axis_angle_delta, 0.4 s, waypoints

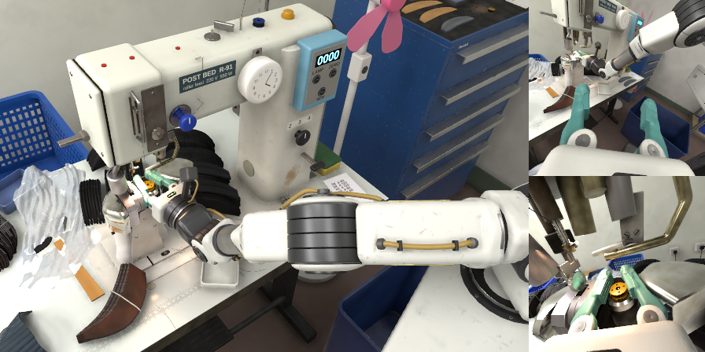R 680 -81 164, 99 -11 10, -11 -99 0, 12. L 341 208 245, 40 -91 -7, -92 -40 -3, 72. Camera 157 343 800, 38 -62 -68, -81 -58 8

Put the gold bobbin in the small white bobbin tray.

right position: -0.1 0.0 1.3; rotation: -0.14 0.86 -0.49 0.1; gripper: 0.8
left position: -0.1 0.0 0.0; rotation: 0.66 -0.75 0.06 0.1
